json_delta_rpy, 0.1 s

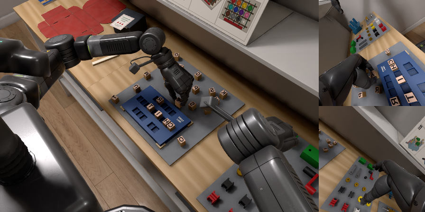R 434 -211 1032, 0 0 -100, 100 0 0, 96, tips 15 -12 123, 21 106 124, 4 106 125, -13 107 122, -28 104 102. L 473 125 870, 0 0 -100, -11 99 0, 8, tips 15 -31 124, 15 -64 125, 6 -45 62, -10 -42 56, -22 -42 51. Base. Camera 115 -338 1612, 32 52 -79, 77 -63 -11

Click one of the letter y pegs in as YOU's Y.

{"left": {"position": {"x": -10.3, "y": 7.2, "z": -0.5}, "rotation": {"roll": 0.4, "pitch": -0.1, "yaw": -9.3}, "grip": 0.00}}
